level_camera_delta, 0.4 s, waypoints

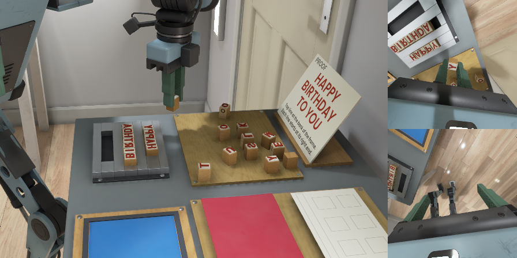R -301 299 564, 0 100 0, -59 0 -81, 110. L -25 419 835, 0 100 0, 52 0 85, 20. Base. Camera 493, 2 51 86, 100 -4 0

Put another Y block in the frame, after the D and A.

R500500500 L469498498500409500480 B500500500
